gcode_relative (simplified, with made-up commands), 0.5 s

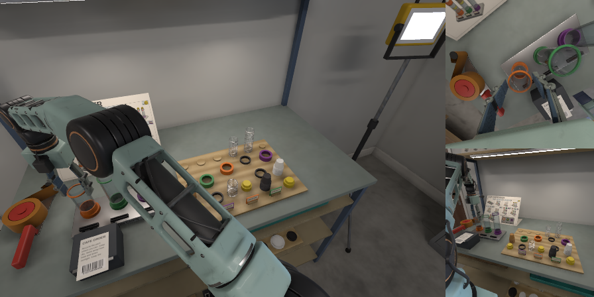R 577 383 146, 0 0 -100, -31 -95 0, 66. Base. Camera -1 105 692, 71 -27 -65, -36 -93 0

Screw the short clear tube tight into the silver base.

G91 G1 X-0.1 Y0.4 Z-0.5 A0.0 B0.0 C30.1 S65.9
